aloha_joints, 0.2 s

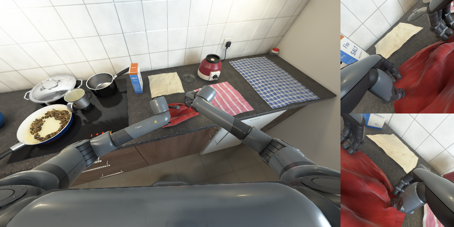R joints 26 39 -44 97 27 -55 32, 613 -142 916, 1 1 -100, 94 33 2, 8, tips 17 37 122, 25 60 124, 6 61 124, -13 57 121. L joints 32 26 -59 96 4 -77 75, 570 32 917, 3 0 -100, -99 -11 -2, 24, tips 17 -27 124, 25 -67 125, 6 -67 124, -14 -67 121. Torso joints 776. Base. Head -2 55. Camera 122 -2 1520, 57 -2 -82, -3 -100 0
[0.553, 0.458, -1.031, 1.681, 0.062, -1.335, 1.303, 0.25, 0.017, -0.027, 0.124, 0.025, -0.067, 0.125, 0.006, -0.067, 0.124, -0.014, -0.067, 0.121, 0.450, 0.678, -0.761, 1.687, 0.472, -0.954, 0.557, 0.08, 0.017, 0.037, 0.122, 0.025, 0.060, 0.124, 0.006, 0.061, 0.124, -0.013, 0.057, 0.121, 0.776, 0.000, 0.000, 0.000, -0.033, 0.961]

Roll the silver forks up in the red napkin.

[0.553, 0.460, -1.029, 1.692, 0.063, -1.345, 1.301, 0.30, 0.017, -0.023, 0.124, 0.026, -0.067, 0.125, 0.006, -0.067, 0.124, -0.014, -0.068, 0.121, 0.452, 0.683, -0.758, 1.697, 0.477, -0.963, 0.558, 0.13, 0.017, 0.033, 0.123, 0.025, 0.062, 0.125, 0.006, 0.063, 0.125, -0.013, 0.059, 0.121, 0.776, 0.000, 0.000, 0.000, -0.033, 0.961]
